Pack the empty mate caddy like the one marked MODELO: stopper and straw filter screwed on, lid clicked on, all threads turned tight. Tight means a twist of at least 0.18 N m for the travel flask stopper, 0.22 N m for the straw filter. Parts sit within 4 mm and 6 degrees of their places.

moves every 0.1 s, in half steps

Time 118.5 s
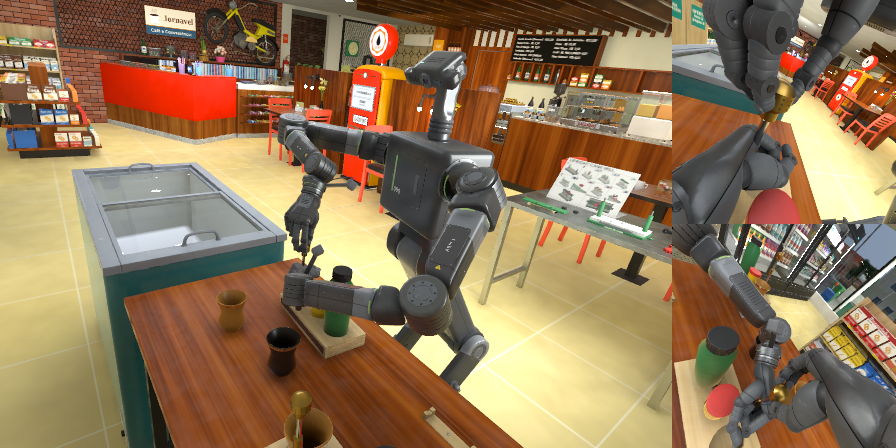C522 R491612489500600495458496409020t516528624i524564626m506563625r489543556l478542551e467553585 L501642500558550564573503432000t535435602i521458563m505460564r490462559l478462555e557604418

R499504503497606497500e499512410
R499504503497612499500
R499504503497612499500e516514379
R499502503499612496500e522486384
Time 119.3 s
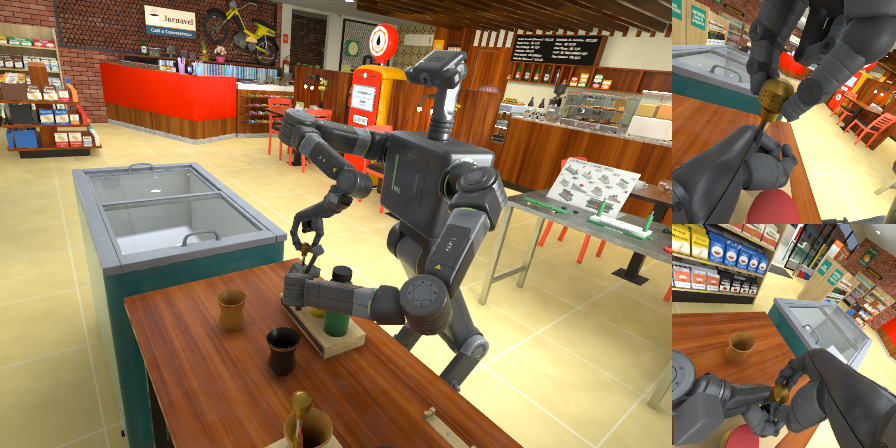C522 R491612489495600494410498544020t515528624i524563626m506562625r489543556l478542551e477542543 L501642500558550564573503432000t535435602i521458563m505460564r490463559l478462556e557603418

R496502501499528498500 Lr502500500
L499522498492500509500r502500500
Ll496498493
R498500501500500500500 Lr501499499l496498493
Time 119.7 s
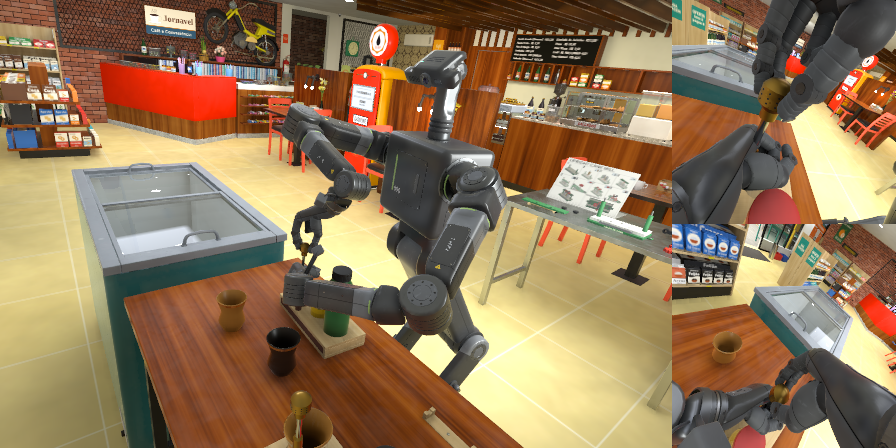C522 R491612489495600494417499555020t515528624i524563625m506562625r489543556l478542551e478540541 L501642500558550564573503432000t535435602i521458563m505460564r492463559l479462556e557603418

hold
Lr500499499
hold
Lr499500499
hold
Lr499500499
hold
Lr499499499
Rt501515496i498491497m500495498 Lr499499499
R496502501500498500500t499500500i500499500m500499500 Lr498499499
R496502501500496500500t500499500i500501500m500501500
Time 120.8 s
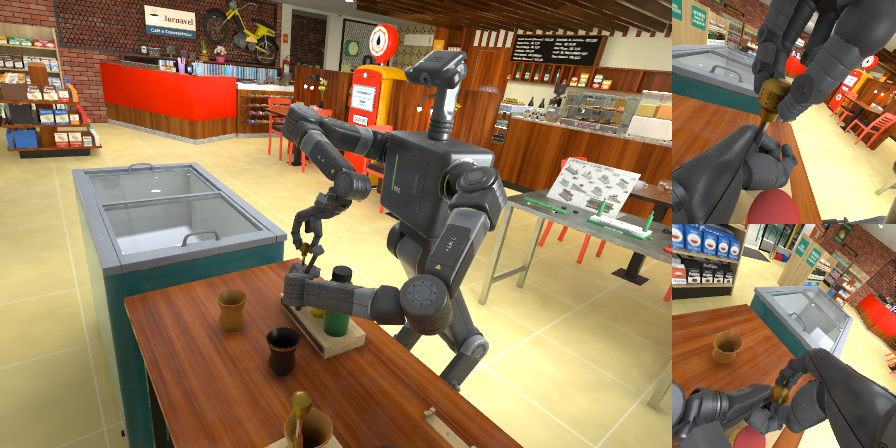C522 R491612489495600494417499555021t515527624i524563626m506563625r489543556l478542551e478540541 L501642500558550564573503432000t535435602i521458563m505460564r491462559l478462556e557603418

R499502503500496500500t500499500i500502500m500502500
R498502501500474500500t501499500i500502500m500503500 Lr498499499
R496502501503436501500t500498500i500503500m500503500
R494500502503408503500t500493500i500508500m500509500r500499504l501498502e483472554
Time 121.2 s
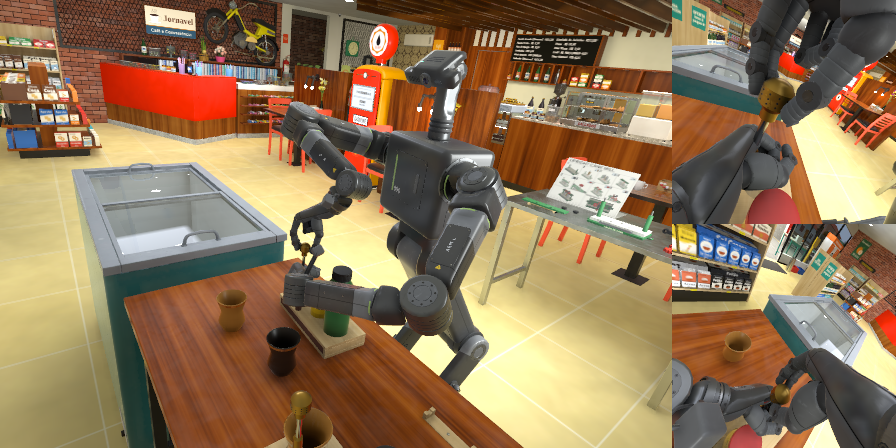C522 R491612489496600494406498534027t515524624i524566626m506566626r489543556l478542551e477539545 L501642500558550565573504432000t535435602i521458563m505460564r490462559l478462556e557603418

R497498503503396503500t500494500l500499503
R498498501503392503500t500497500r500498507l501498505e479476584 Lr500499499l496498493
R498498501503390503500t500501500r500500504l500499504
R498500501503392503500t500501500r500501503e481490605
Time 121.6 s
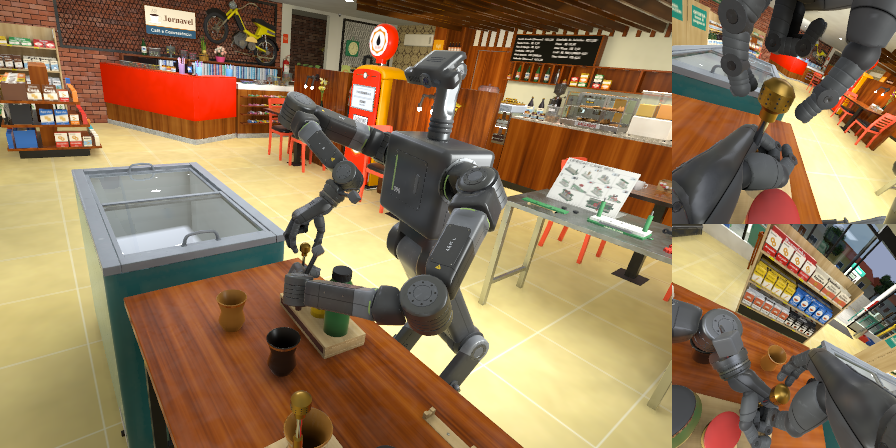C522 R491612489498600494410495457039t515519624i524573626m506574626r490541562l478540556e473534562 L501642500558550565573503432000t535435602i521458563m505460564r490462559l478462556e557603418

R496500501503392503500t500501500r500500502l500500502
R496500499503394501500e497488589
R498498501503402501500l501500502
R497498499503414501500r500499501e517456526
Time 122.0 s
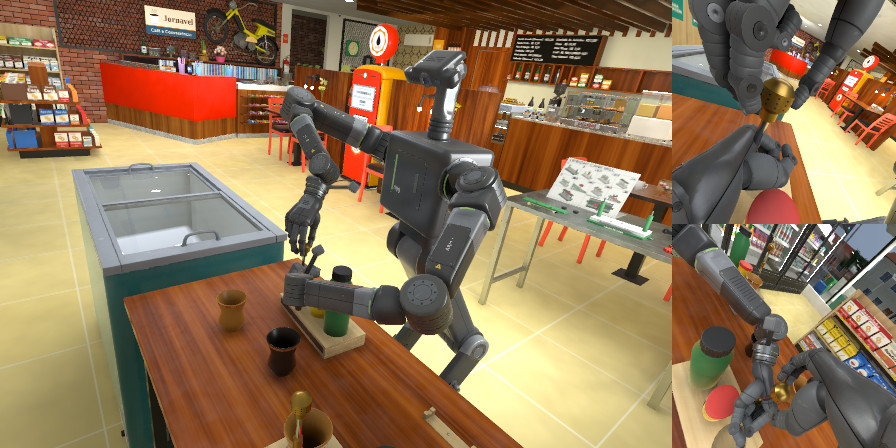C522 R491613489499600497466496406039t515520624i524573626m506574626r490541564l478539558e472530579 L501642500557550565573503432000t535435602i521458563m505460564r490462559l478462556e558603418

R497498497500438500500
R497496497500460500500r500499501e521454487
R498498501500470500500r500500501
R496500499500472500500
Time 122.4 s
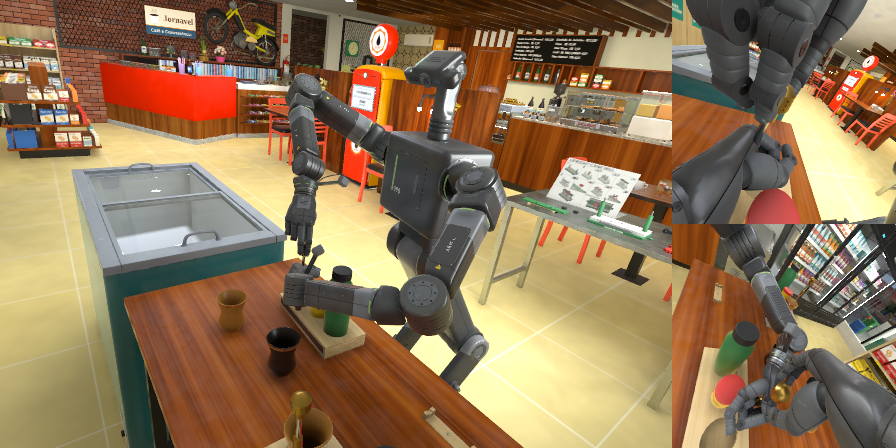C522 R491612489500600497502497400038t515520624i524573626m506574626r490540565l479539559e476521578 L501642500557550565573503432000t535435602i521458563m505460564r490462559l478462556e557603418

R495500497501472502500
R497498497501470502500 Lr500499500
R500500500500470500500
R499502503503458501500e461604535
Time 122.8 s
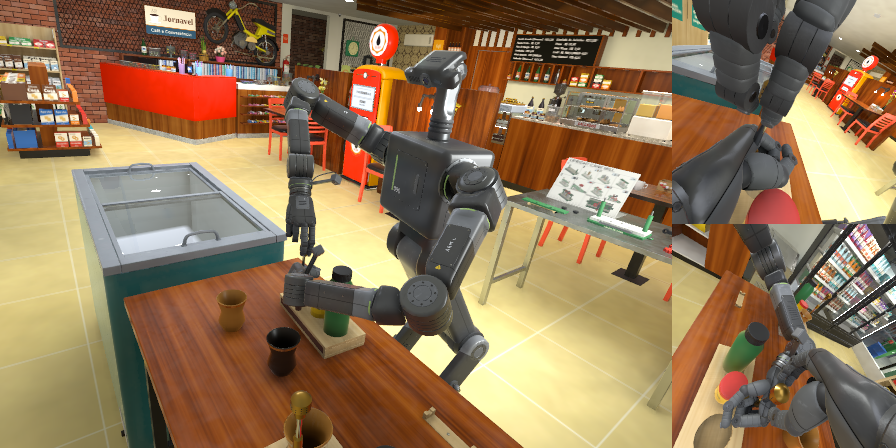C522 R491612489499600497522497403038t515520624i524573626m506574626r490540566l479540559e473527580 L501642500558550565573503432000t535435602i521458563m505460564r490462559l478462556e557603418

R501500502503440503500e462632525
R499500503503428501500e473624507 Ll497498492
R496500501503416501500 Lr499500500
R499500498503402503500
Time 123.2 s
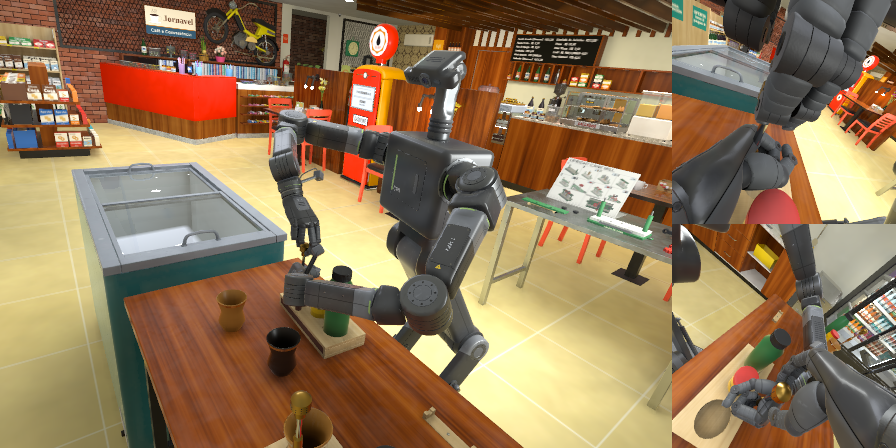C522 R491612489499600499567500426038t515520624i524574626m506574626r490540566l479540559e467551581 L501642500557550565574503432000t535435602i521458563m505460564r490462559l478462555e558603418

R499498498503392503500e501538416 Ll496498493
R500500500503390503500e508516401
R500500500503388503500
R500498500504390505500e522498398
